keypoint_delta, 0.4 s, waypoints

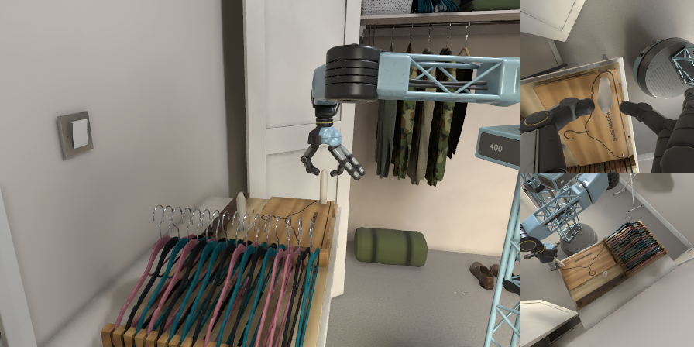R 226 401 1268, 3 100 -4, 87 -5 -50, 39, tips 0 -32 158, 30 125 157, 0 30 160, -30 124 157. Base. Camera 541, 0 30 96, 100 1 0

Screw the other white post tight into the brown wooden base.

R497475493492499472515499551t500498500i500500500m500501500r500499500
